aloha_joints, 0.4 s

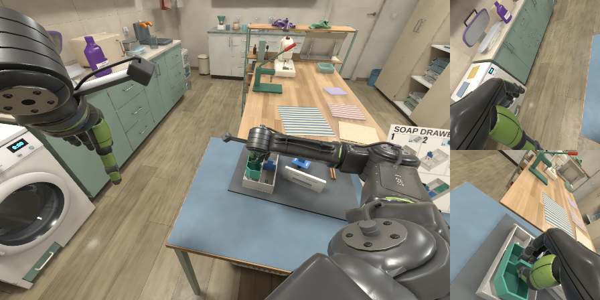R joints 40 70 -50 114 32 -89 90, 458 -430 127, 4 -5 -100, 63 -77 7, 2, tips 16 41 122, 21 57 125, 4 59 125, -12 54 122, -28 55 109. L joints 114 18 -81 108 79 -98 89, 427 -7 387, 0 0 -100, -100 0 0, 96, tips 15 12 123, 21 -106 124, 4 -106 125, -13 -107 122, -28 -104 102. Torso joints 451. Base. Camera 94 -49 628, 63 -42 -66, -55 -83 0
[1.986, 0.320, -1.419, 1.893, 1.385, -1.713, 1.545, 1.00, 0.015, 0.012, 0.123, 0.021, -0.106, 0.124, 0.004, -0.106, 0.125, -0.013, -0.107, 0.122, -0.028, -0.104, 0.102, 0.703, 1.227, -0.865, 1.991, 0.563, -1.552, 1.566, 0.02, 0.016, 0.041, 0.122, 0.021, 0.057, 0.125, 0.004, 0.059, 0.125, -0.012, 0.054, 0.122, -0.028, 0.055, 0.109, 0.451, 0.000, 0.000, 0.000]

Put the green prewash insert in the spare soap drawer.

[1.985, 0.321, -1.419, 1.893, 1.385, -1.712, 1.544, 1.00, 0.015, 0.012, 0.123, 0.021, -0.106, 0.124, 0.004, -0.106, 0.125, -0.013, -0.107, 0.122, -0.028, -0.104, 0.102, 0.698, 1.224, -0.868, 1.984, 0.561, -1.547, 1.569, 0.00, 0.017, 0.050, 0.119, 0.020, 0.049, 0.122, 0.004, 0.056, 0.124, -0.013, 0.053, 0.122, -0.028, 0.055, 0.109, 0.451, 0.000, 0.000, 0.000]
